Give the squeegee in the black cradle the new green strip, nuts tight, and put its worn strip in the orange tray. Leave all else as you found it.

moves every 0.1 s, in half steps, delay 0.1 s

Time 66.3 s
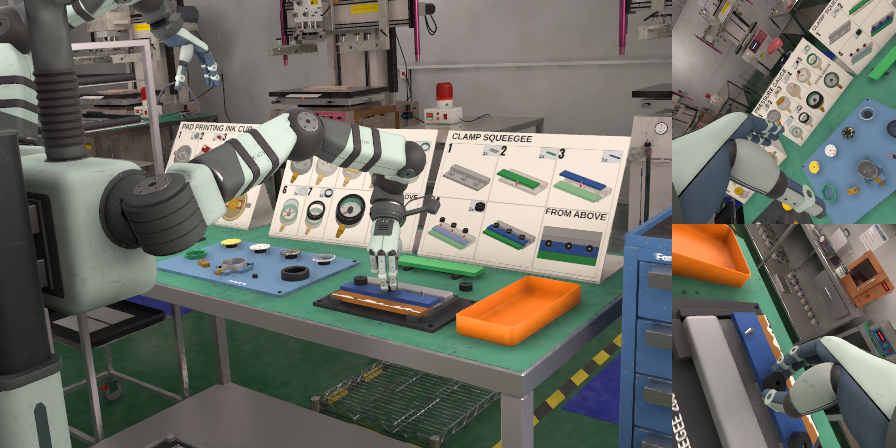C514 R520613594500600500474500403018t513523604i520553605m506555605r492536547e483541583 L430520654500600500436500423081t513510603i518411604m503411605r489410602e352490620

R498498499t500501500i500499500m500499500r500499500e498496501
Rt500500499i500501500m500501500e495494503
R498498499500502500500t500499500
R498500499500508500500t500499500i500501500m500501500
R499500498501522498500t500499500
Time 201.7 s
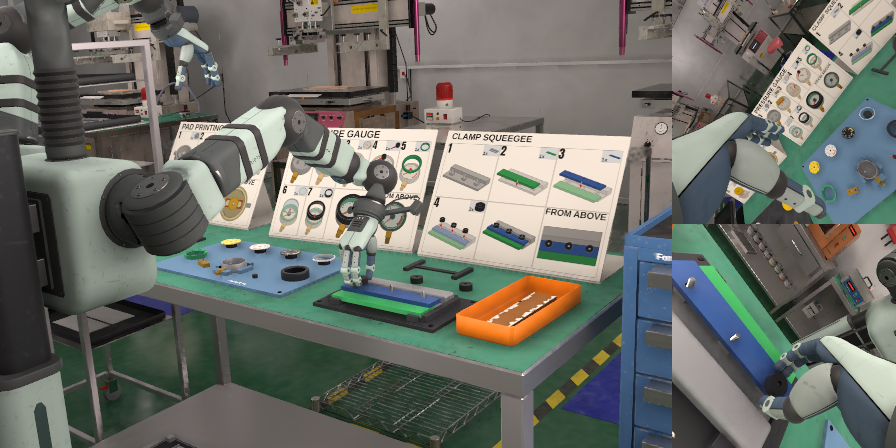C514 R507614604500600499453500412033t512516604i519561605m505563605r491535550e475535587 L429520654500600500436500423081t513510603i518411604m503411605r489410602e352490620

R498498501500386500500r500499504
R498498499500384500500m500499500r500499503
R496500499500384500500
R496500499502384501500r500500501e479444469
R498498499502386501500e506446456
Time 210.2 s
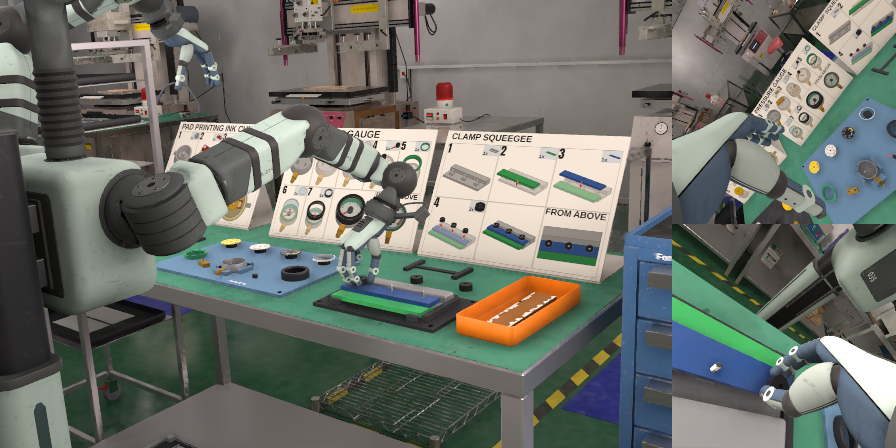C514 R507613604500600499410500456016t517525604i520551605m506557605r491536547e485539581 L430520654500600500436500423081t513510603i518411604m503411605r489410602e352490620

Rt498499500i500502500m500501500
Rt498497500i499504500m500503500
R496494501t497492500i500509500m500506500r500499502
R496488499t495486500i500513501m500509500r500499504
R497480497t496487500i500511501m500508500r500499504
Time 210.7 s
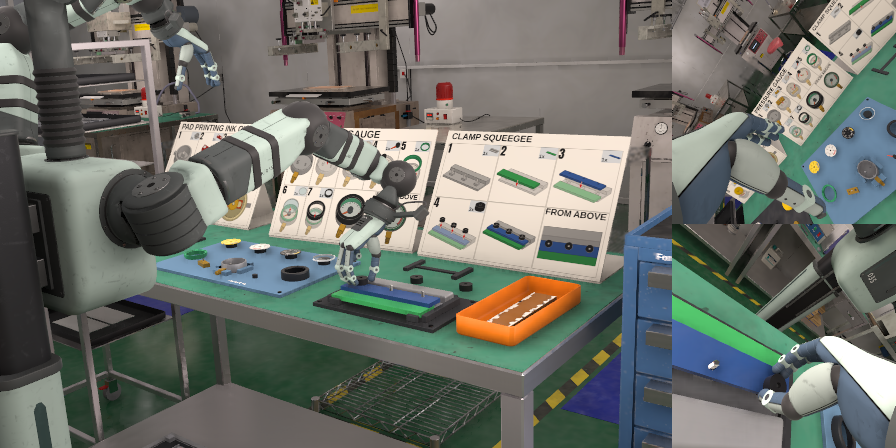C514 R507613604500600499411500455028t515519604i520558605m506562606r491535548e485538580 L429520654500600500436500423081t513510603i518411604m503411605r489410602e352490620

R499474498500494500500t498494500i500507500m500504499r500499505
R498480499500470500500m500501500r500499504
R498492501500440500500
R497494503500412500500r500500502
R499492504500394500500
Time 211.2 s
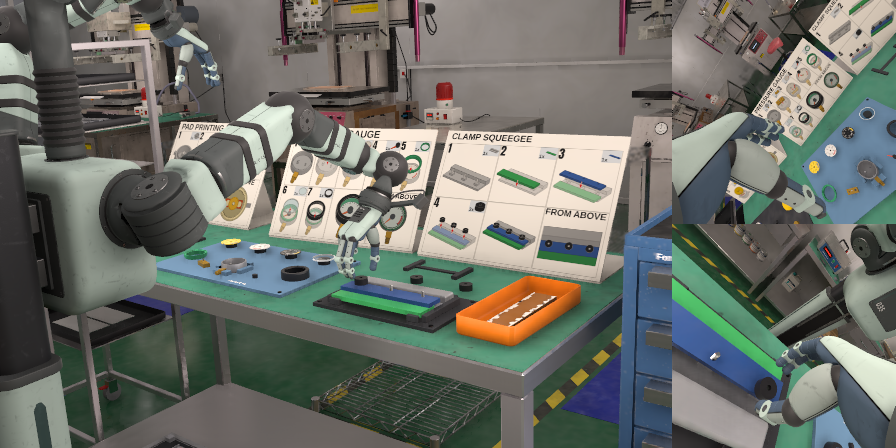C514 R507609604500600499429500430044t513510604i520568605m506568605r491534555e479534583 L429520654500600500436500423081t513510603i518411604m503411605r489410602e352490620

R503492505500388500500
R506492508501388498500
R509492511501386498500
R513494512500386500500
R515498514500390500500e471460484
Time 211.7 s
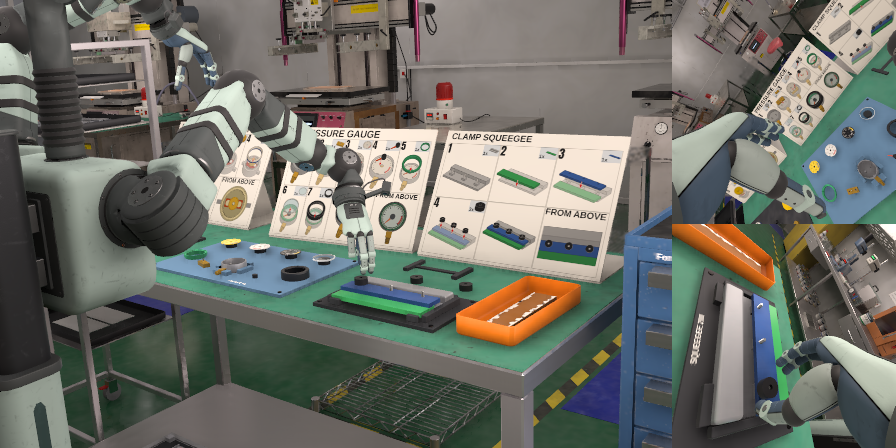C514 R509607607501600499525499403044t513511604i520568605m506568606r491534556e458524589 L429520654500600500436500423081t513510603i518411604m503411605r489410602e352490620

R517498515500388500500e505456466
R522498517500386500500e526454453
R526498518500386500500e524456453
R526498520502388501500e524462453
R527498522502388501500
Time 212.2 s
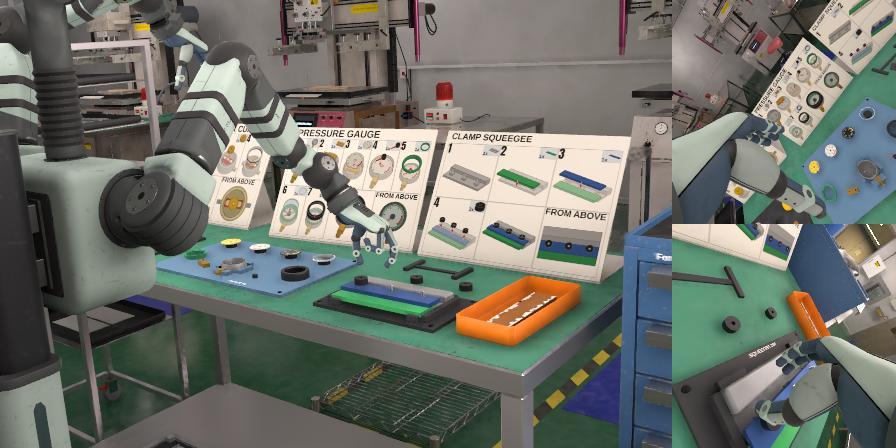C514 R514607612500600499597500475044t513511604i520568605m506568606r491534556e458512580 L429520654500600500436500423081t513510603i518411604m503411605r489410602e352490620

R530498525502388501500
R537500525502386501500
R542500526502386501500
R546500529502386501500
R547502532502388501500
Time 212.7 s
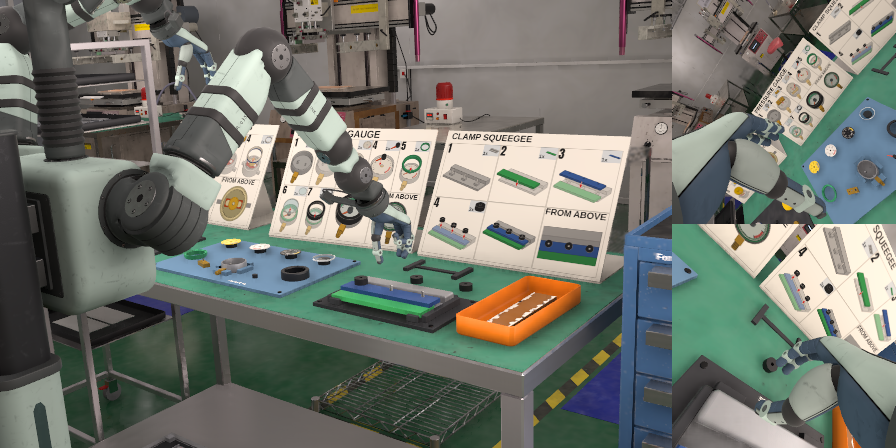C514 R523607619500600499570501571044t513511604i520568605m506568606r491534556e473507565 L429520654500600500436500423081t513510603i518411604m503411605r489410602e352490620

R547508532502386501500
R539522523502390501500
R527538514500394500500e585628495
R517540505500404500500e570634495
R511532499502422501500
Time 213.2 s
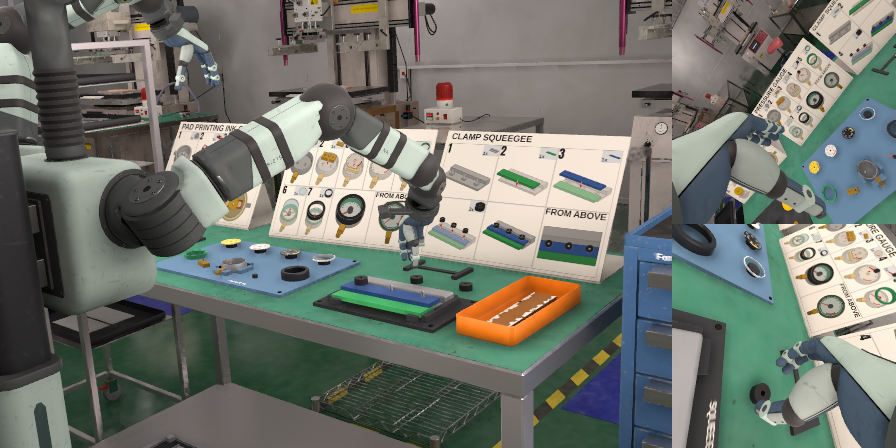C514 R533613627500600499477501597044t513511604i520568605m506568606r491534556e496530559 L430520654500600500436500423081t513510603i518411604m503411605r489410602e352490620

R502518494502450499500
R497506495501482498500
hold
hold
hold
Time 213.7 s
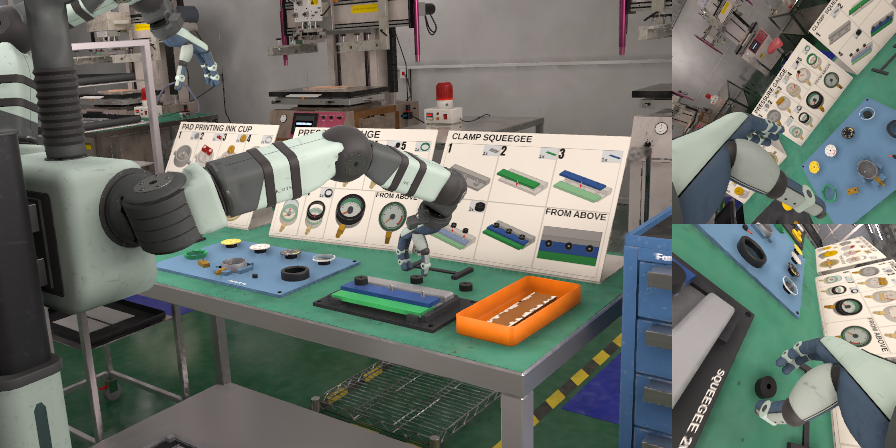C514 R534616627500600500449500586044t513511604i520568605m506568606r491534556e502547560 L429520654500600500436500423081t513510603i518411604m503411605r489410602e352490620

hold
hold
R496498501
hold
hold
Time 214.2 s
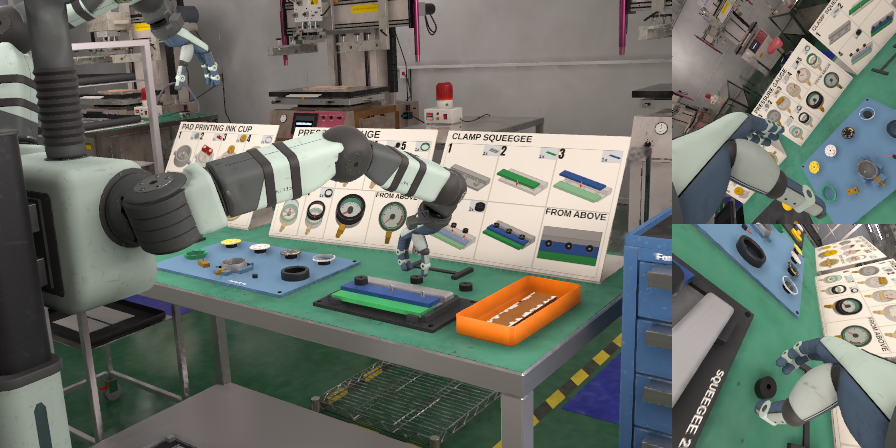C514 R534616627500600500449500586044t513511604i520568605m506568606r491534556e502547560 L430520654500600500436500423081t513510603i518411604m503411605r489410602e352490620

hold
R498510499t500503500i500497500m499497499
R498522499500498500500t500507500i500494500m499493499
R498524499t500510500i500491500m500490500
R499518498t500511500i500489500m500490500
R497508497t500503500i500498500m500499500
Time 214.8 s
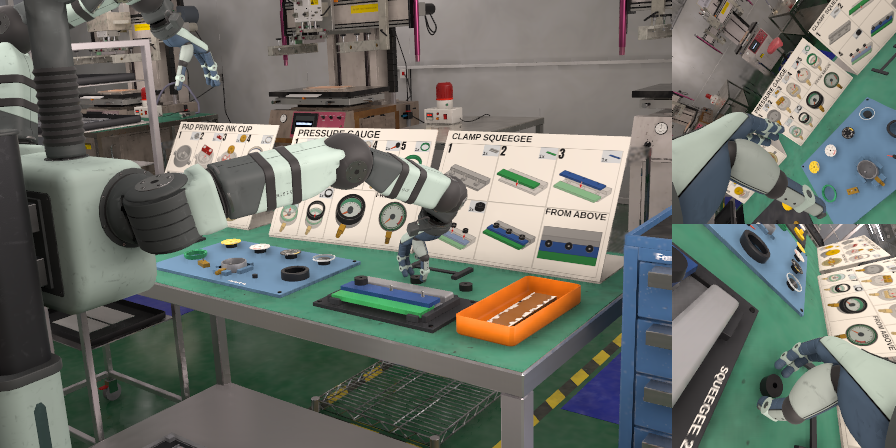C514 R534620627500600500448500586032t513516604i520562605m505561605r491534556e502550561 L430520654500600500436500423081t513510603i518411604m503411605r489410602e352490620

R496500499500500500500t500498500i500499500m500499500
Rt500497500i500498500
Rt500504499m500497499
Rt501512497i499494498m500495498r500500498
Rt500502500i500499500m500498500r501500500
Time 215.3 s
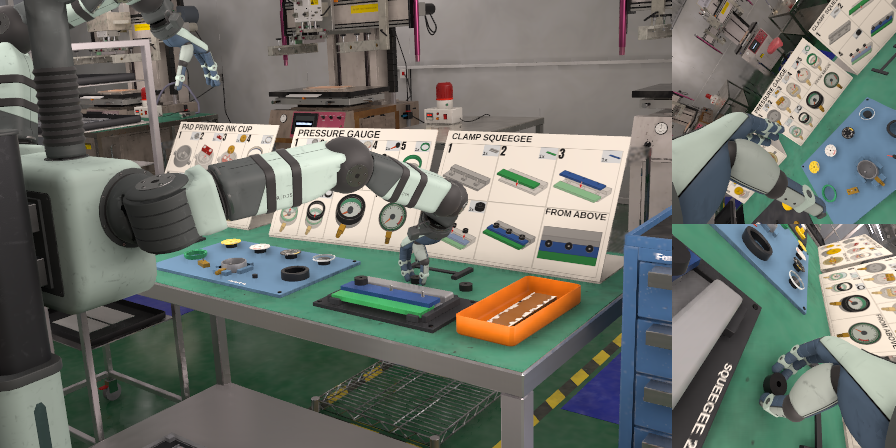C514 R534622627499600500448500586024t513520604i520556605m505557605r491534556e502551561 L429520654500600500436500423081t513510603i518411604m503411605r489410602e352490620

R496494499t500501500i500498500
R496488499t500508499i500495499m500495499r500500499
R496476499t501516496i499492498m500492497r500500497
R496468499t501517496
R496476499t502517495i499491497m499491496r500500498
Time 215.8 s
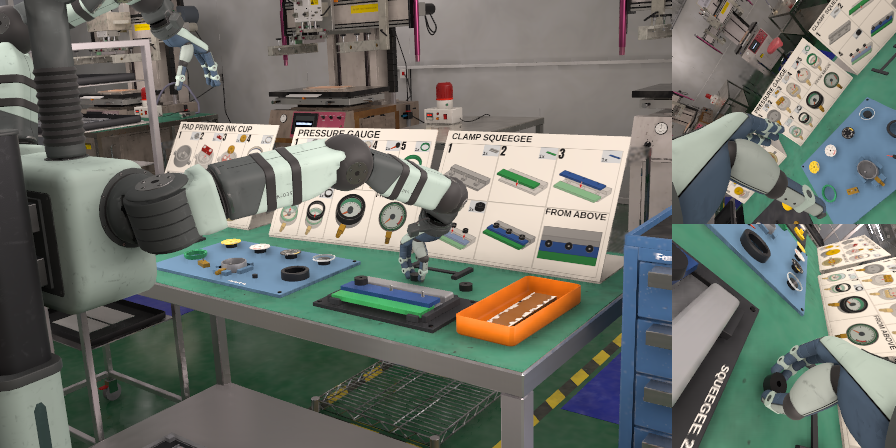C514 R534619627500600500448500586019t513523604i520553605m505555605r492534554e502550560 L430520654500600500436500423081t513510603i518411604m503411605r489410602e352490620

Rr500500498
Rr500500498
Rm500491497r500500498
R497494497500496500500
R495474496500474500500i498492498r500500498
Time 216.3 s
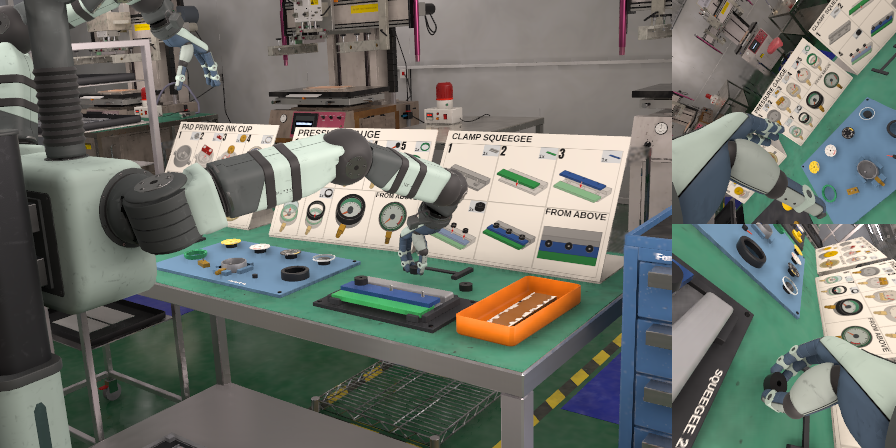C514 R534617627500600500448500586018t513523604i521553605m504555604r492534550e502548560 L430520654500600500436500423081t513510603i518411604m503411605r489410602e352490620

R491454487500446500500
R481456455500424500500t501514496m500492497r500501498
R469468425500410500500t501513497i499493498m500493498e502506494
R461480410500400500500t500512497i499494498m500494498e503486488
R457488409499400502500t500511497r499501499e503482488
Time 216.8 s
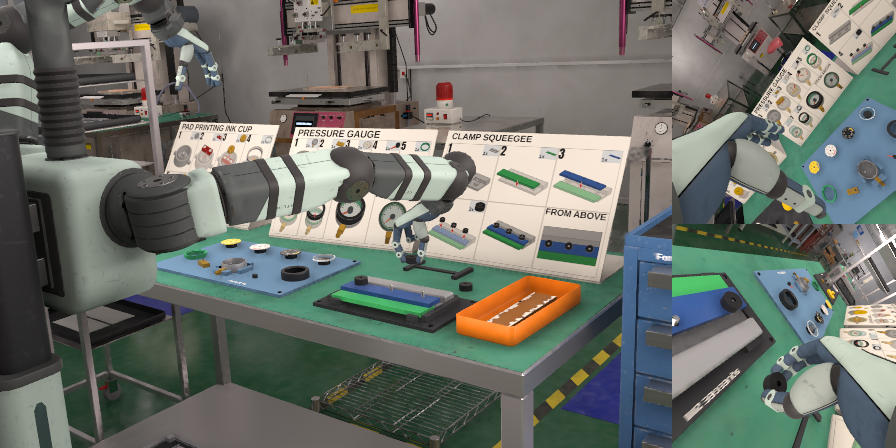C514 R531608619500600500412500548018t513523604i520553605m505555605r492535548e502555561 L430521655500600500436500423081t513510603i518411604m503411605r489410602e352490620

R461496418498398499500t500510497i499495498m500495498e496472499
R466498430498400499500t501509498i499496499e487454511
R470500444498400501500t501509498r500501500e476444527
R475500456499400502500t501511497i499495499e463442544
R481500470499400502500e450452561
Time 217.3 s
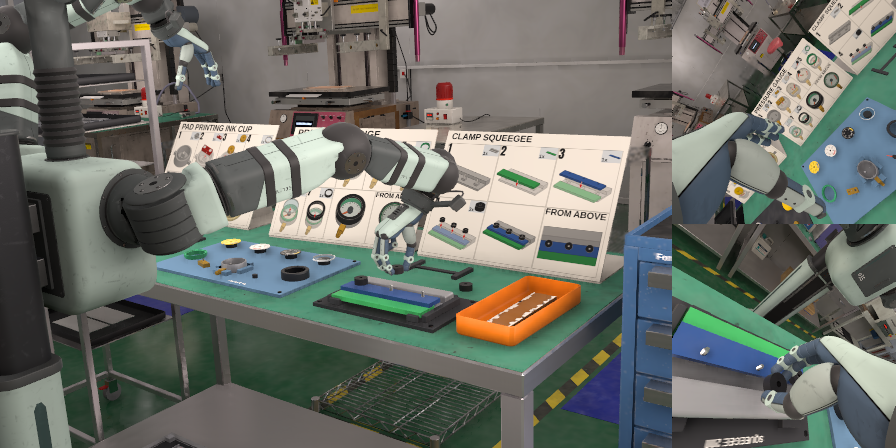C514 R523608599500600500409500458019t512522604i520553605m505555605r491536547e500544561 L430520654500600500436500423081t513510603i518411604m503411605r489410602e352490620

R485500479498402499500e440468573
R491500489498414499500e435484575
R495500496500434500500e437498570
R497504497500464500500
R497506495498488499500e482506520
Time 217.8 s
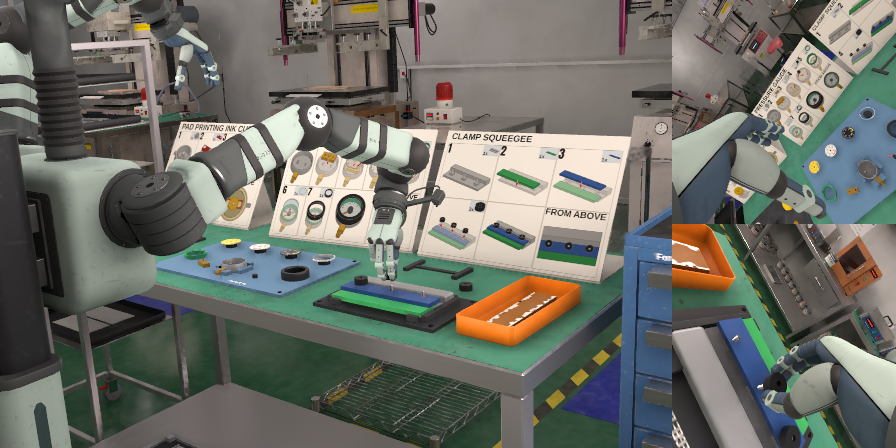C514 R520608595500600500469500405019t512523604i520553605m505555605r491537547e485536579 L429520654500600500436500423081t513510603i518411604m503411605r489410602e352490620

R499506496
hold
R497500497
hold
hold
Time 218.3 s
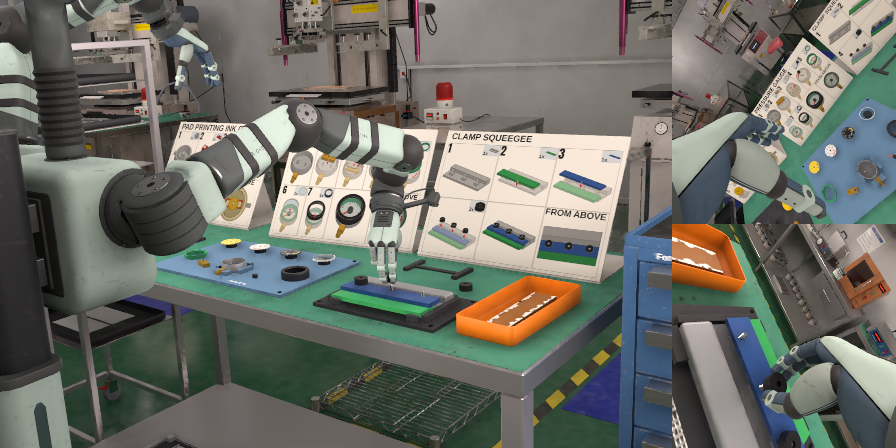C514 R520609594500600499474499403019t512523604i520553605m505555605r491537547e482537582 L429520654500600500436500423081t513510603i518411604m503411605r489410602e352490620

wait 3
R499498496
hold
hold
R497500497
hold
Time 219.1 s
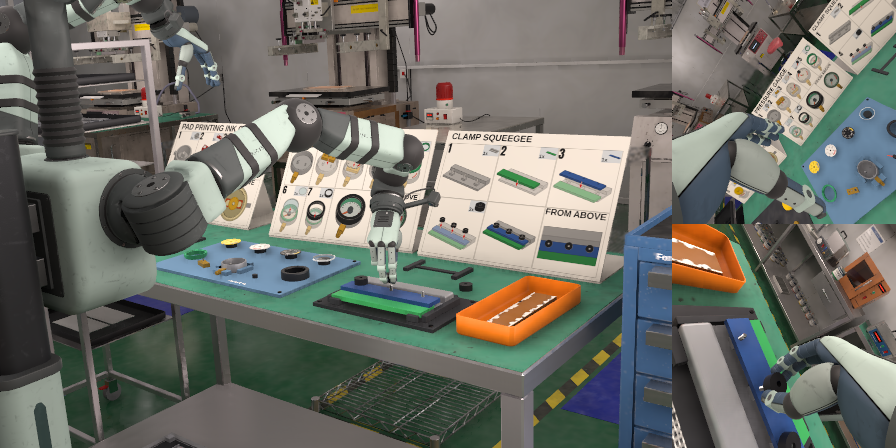C514 R520609594500600499474499403019t512523604i520553605m505555605r491537547e482537582 L429520654500600500436500423081t513510603i518411604m503411605r489410602e352490620

R497502497
R499506498
R499508498502500501500e496504505
R499506498e492500506
R499506498e495502505
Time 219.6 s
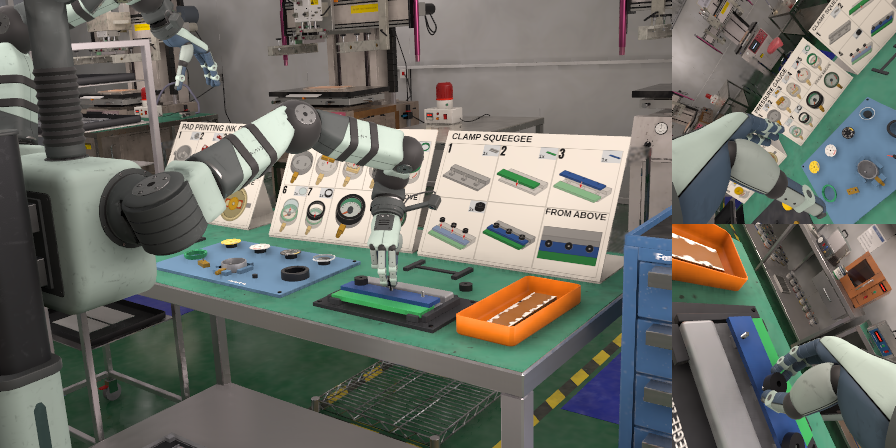C514 R520611594499600500474500403019t512523604i520553605m505555605r491537547e482537583 L430520654500600500436500423081t513510603i518411604m503411605r489410602e352490620

R497506497e497502503
R497504497
hold
hold
hold
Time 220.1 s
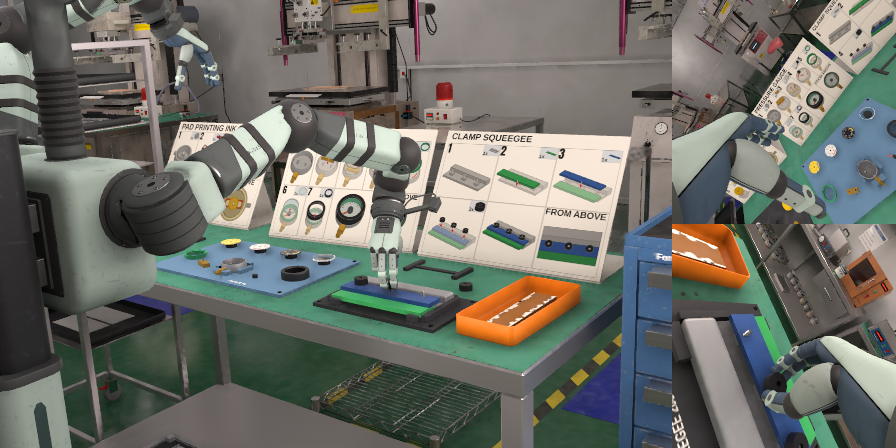C514 R520612594500600500474500403019t513522604i520553605m505555605r491537547e480537584 L429520654500600500436500423081t513510603i518411604m503411605r489410602e352490620

R498502499
R498504499501504498500
R499504498501516498500
R499502498500534500500
R499502498500566500500
R497502495500596500500t501512497i499494498m501494498
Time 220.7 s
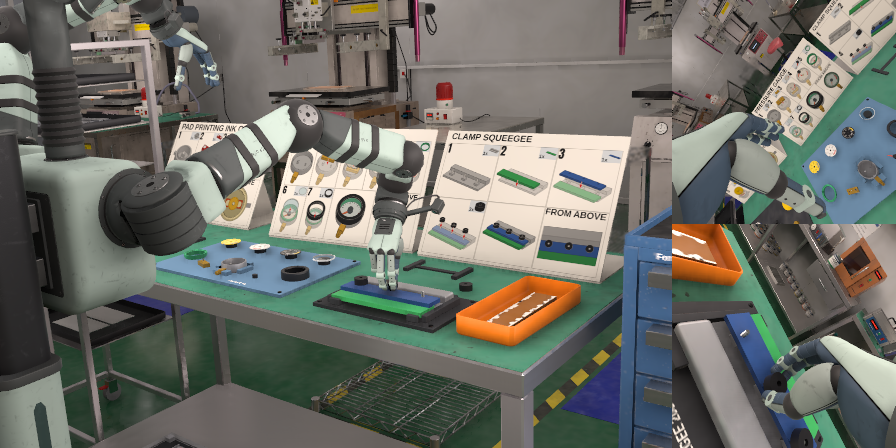C514 R520613594500600500462500408019t512523604i520553605m505555605r491537547e484537580 L429520654500600500436500423081t513510603i518411604m503411605r489410602e352490620

R497500495502612501500
R497500497502618501500t502513497
R497500497500618500500
R494500498500618500500
R494500498500618500500
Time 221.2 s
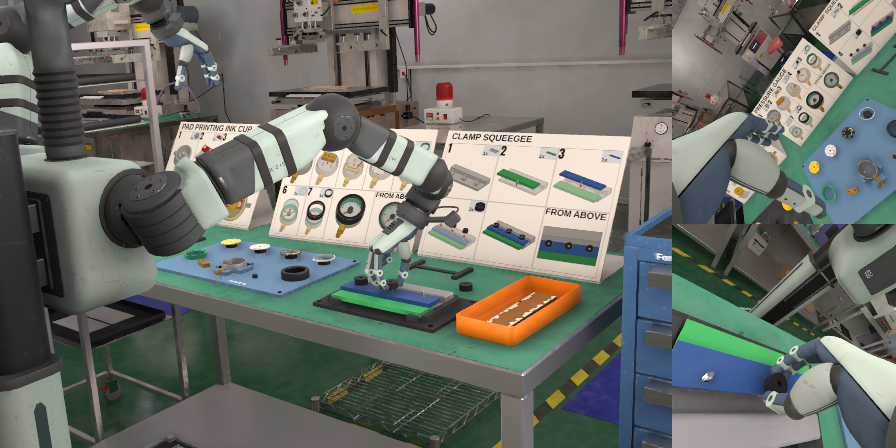C514 R520613594500600500402500481018t511523604i520552605m506555605r491537547e498533558 L429520654500600500436500423081t513510603i518411604m503411605r489410602e352490620

R496500499500618500500t504512497i499495499
R496500499500618500500
R496500499500618500500t504511497i499496499m499494498e489460414
R496502499500618500500t504510498m499495498
R496502499500618500500t504509498
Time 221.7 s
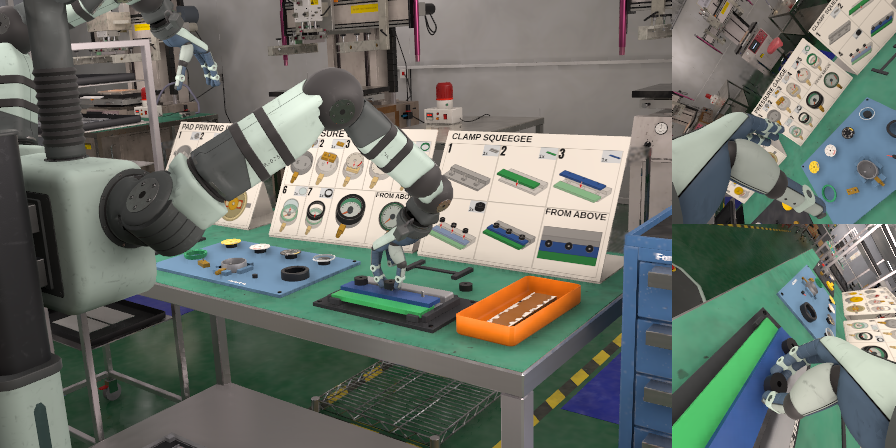C514 R520613594500600500438500578019t512522604i520553605m506555605r491537547e499522535 L429520654500600500436500423081t513510603i518411604m503411605r489410602e352490620

R496502501500618500500
R496502501498616499500t503510497
R496500499498612499500t503512497i499495498m500494498
R496502499498606499500t503513497i499494498m500493498e479472540
R496502499501602498500t503515496i499492498m500492497
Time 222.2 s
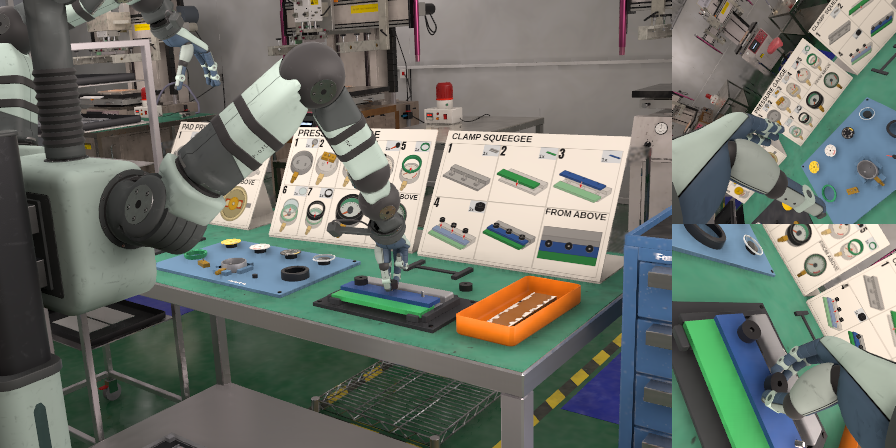C514 R520613594500600500539501592019t512523604i520553605m505555605r491537547e492513527 L430520654500600500436500423081t513510603i518411604m503411605r489410602e352490620

R496500499501596498500t503516495m500491497
R498500499498596499500i498491497
R498502499498598499500t503514496
R498500499498602499500t503512497i498492498m500492497
R501500498498606499500t503511497i499493498
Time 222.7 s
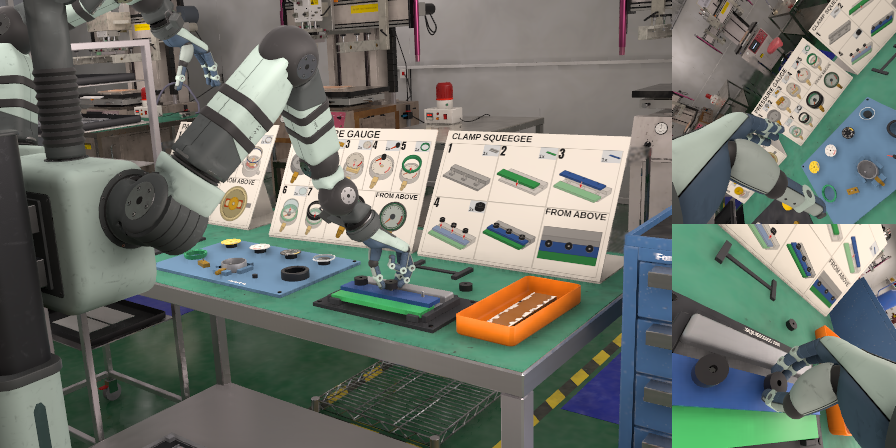C514 R520613594500600500597500525018t513523604i520553605m505555605r491537547e482508551 L429520654500600500436500423081t513510603i518411604m503411605r489410602e352490620

R501500498499614498500t502511497m500493498e481542590
R499500498499618498500t501510497i499494498m500495498
R501500498500618500500
R501500498500616500500i499495499
R499502496500616500500t502513497m500494498e493572562
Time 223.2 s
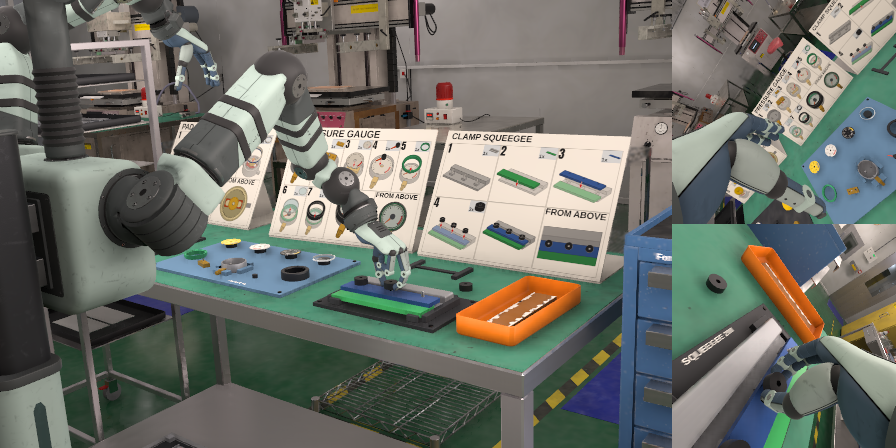C514 R521613594500600500570499429019t513522604i520553605m505555605r491537547e478518573 L429520655500600500436500423081t513510603i518411604m503411605r489410602e352490620

R497502495500616500500t503516496i499493498m500493498e487576561
R499500496500616500500
R499500496500616500500t502514496i499494498m499494498e506592539
R499500498500614500500t501512497i499495498m499495498
R499500498500614500500t501510497m500496498e543542481
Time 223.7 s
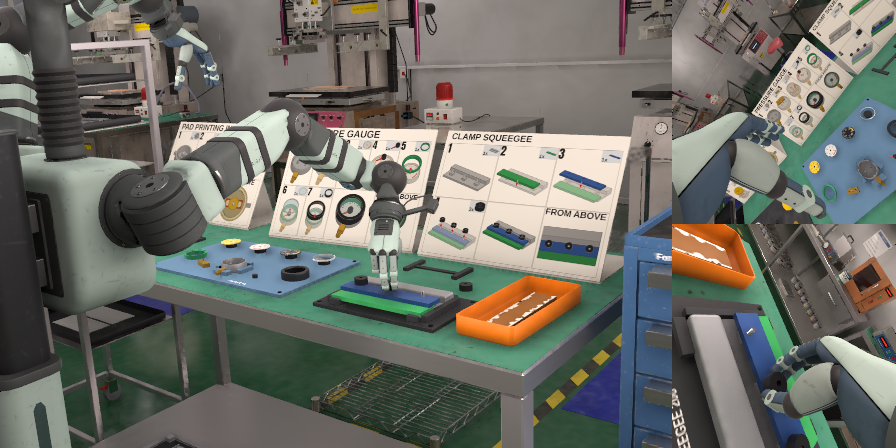C514 R520613594500600500468500405018t513523604i520553605m505555605r491537547e477539587 L429520655500600500436500423081t513510603i518411604m503411605r489410602e352490620

R497500495500614500500t501508498i499495499e562508451
R498500493500576500500t501509498m500494498
R499500496500532500500t502515496i498492498m500493498e520502481
hold
Ri499493498
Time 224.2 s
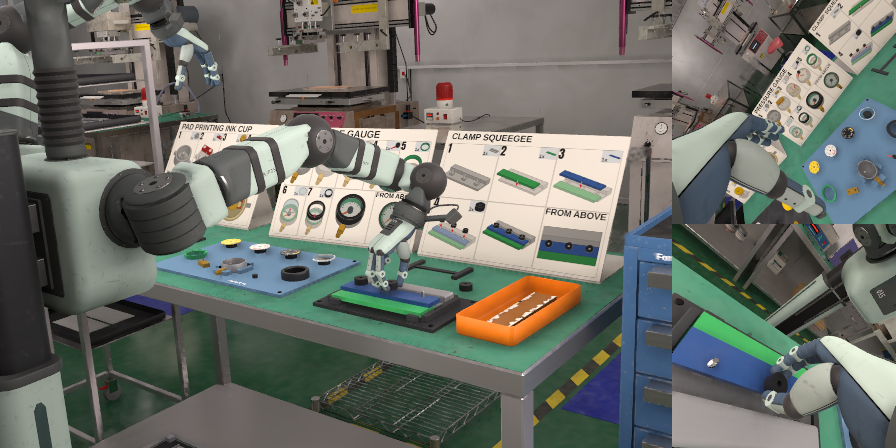C514 R520613594500600499411500455018t512522604i520553605m505555605r491537547e487543580 L430520654500600500436500423081t513510603i518411604m503411605r489410602e352490620

Rt502512497i499495498m500494498
R499498498t501505499i500498499m500498499
R499496498500498500500t499500500i499500500m500501500e501492496
Rt500499500i500501500
R499498498502498501500
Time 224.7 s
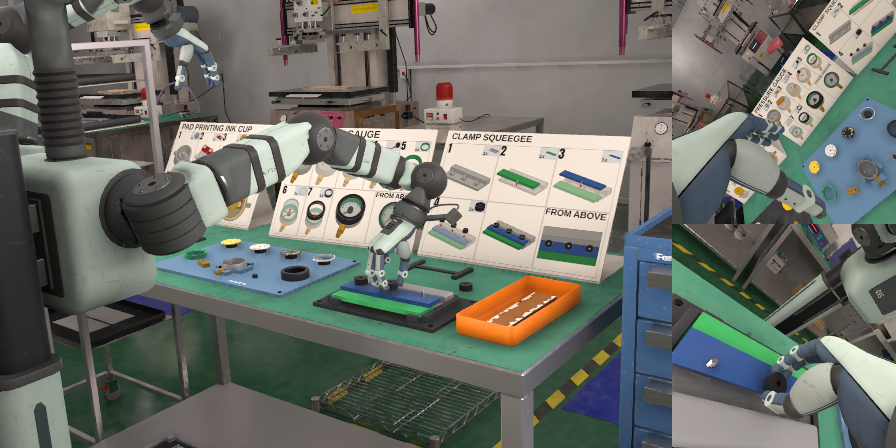C514 R520613594500600499411500454021t512521604i520554606m506556605r491537547e487542579 L429520654500600500436500423081t513510603i518411604m503411605r489410602e352490620

R499498498500486500500t500499500i500501500m500501500
R501498498500472500500t500498500i500502500m500502500
R500498500500440500500t500494500i500507500m500506500r500499502
R498498501500406500500i500508500r500498505
R495496503500388500500t500497500r500498506
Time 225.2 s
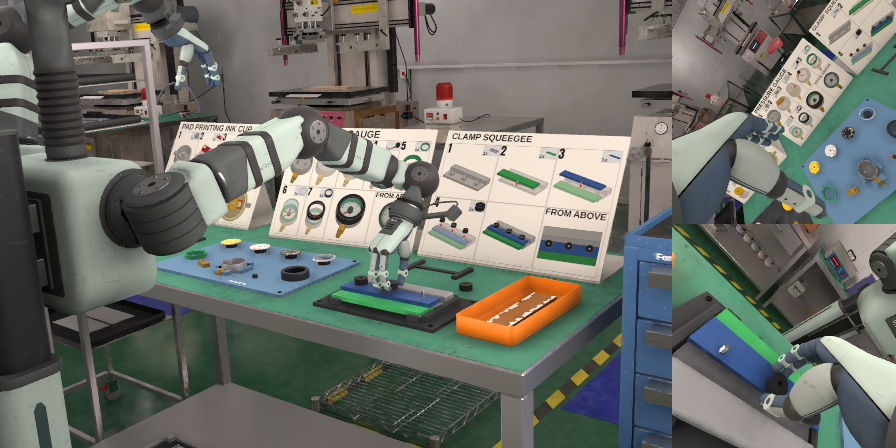C514 R521613594500600499431499427030t512517604i520559605m506561605r491536548e484540581 L430520654500600500436500423081t513510603i518411604m503411605r489410602e352490620

R498496501501384498500i500502500r500499505
R498498501502384499500r500499503
R498498499500384500500r500500502
R498498499500384500500
R496498499500386500500
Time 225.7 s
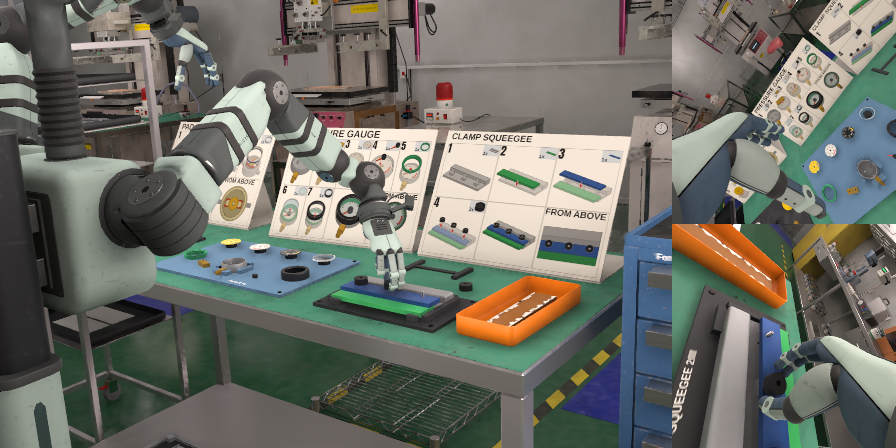C514 R521613594500600499533499406034t512515604i520563605m506563605r491534555e469524584 L429520654500600500436500423081t513510603i518411604m503411605r489410602e352490620

R496498501501384498500
R496500501501382498500
R498500499502384501500
R499498498502386501500
R499498496502392501500
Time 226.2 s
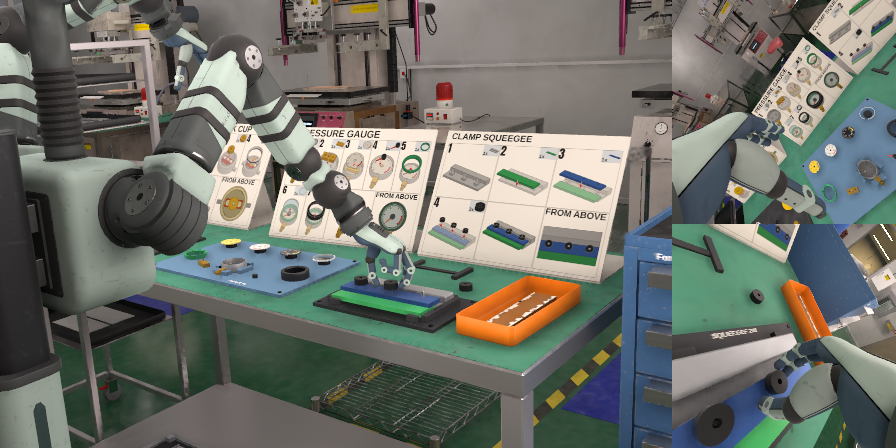C514 R520613594500600499599500485034t512516604i520563605m506563605r491534555e460509577 L429520654500600500436500423081t513510603i518411604m503411605r489410602e352490620

R499498496500396500500
R499500498500400500500
R499500498502402501500
R501498496502402501500
R501498496502394501500
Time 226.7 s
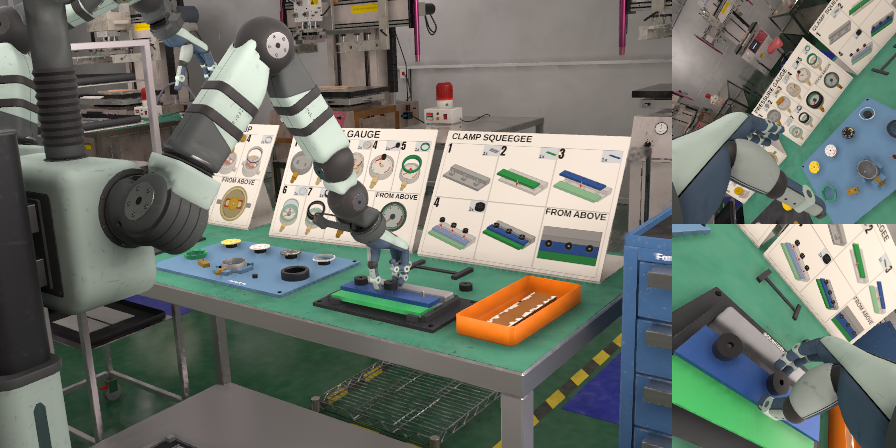C514 R519613594499600499570501571034t512516604i520563605m506563605r491534555e474503556 L429520654500600500436500423081t513510603i518411604m503411605r489410602e352490620

R501500496500388500500
R501500496500384500500
R501498496502382501500
R499498496502380501500
R499500498500380500500
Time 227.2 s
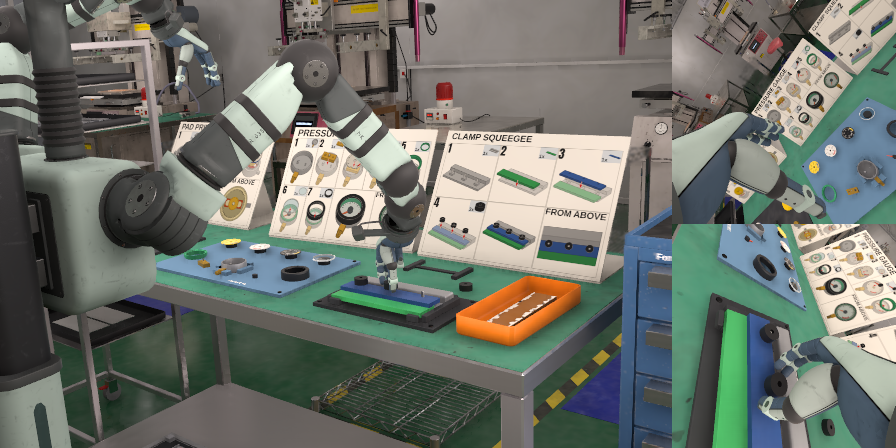C514 R520612594500600500473500596034t512516604i520563605m506563605r491534555e490513543 L430520654500600500436500423081t513510603i518411604m503411605r489410602e352490620

R501500498500384500500
R499498498500384500500
R499498498500384500500
R501500498498384499500
R501500498498384499500
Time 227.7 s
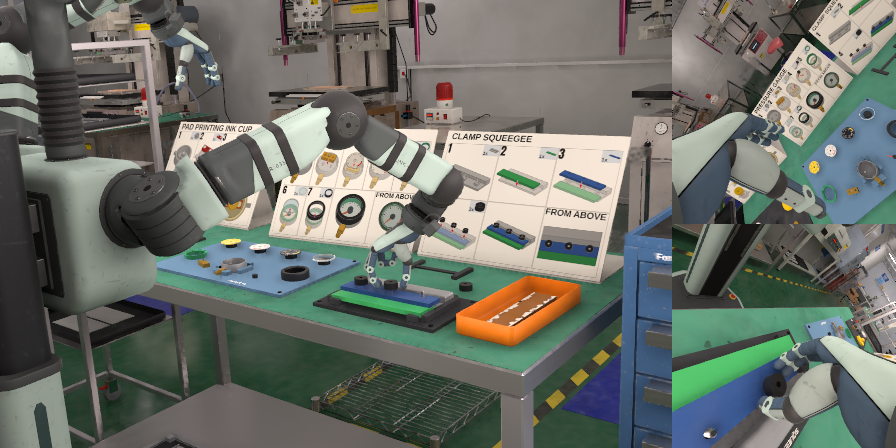C514 R520613594500600501402500519034t512516604i520563605m506563605r491534555e500532551 L430520654500600500436500423081t513510603i518411604m503411605r489410602e352490620

R498498499500386500500
R498498499500386500500e476522564
R498498501498390499500e455492579
R495496503498414499500
R496494501500442500500e464490548
